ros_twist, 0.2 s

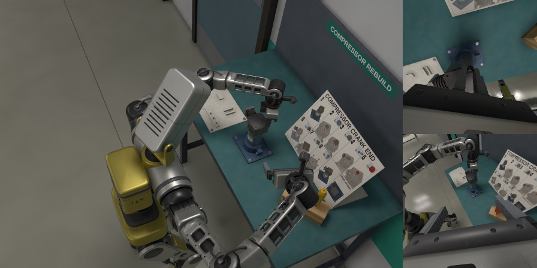R 394 -229 1252, 28 76 -59, 94 -34 0, 110. L 566 97 1007, 0 0 -100, -49 -87 0, 16. Base. Camera -154 -715 2343, 26 52 -81, 91 -41 3

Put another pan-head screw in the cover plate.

right_twist: {linear: {x: 0.000, y: 0.000, z: 0.000}, angular: {x: 0.00, y: 0.00, z: 0.00}}
right_gripper: {position: 0.110}
left_twist: {linear: {x: 0.000, y: 0.000, z: 0.045}, angular: {x: 0.00, y: 0.00, z: 0.00}}
left_gripper: {position: 0.023}
cmd_vel: {linear: {x: 0.000, y: 0.000}, angular: {z: 0.00}}
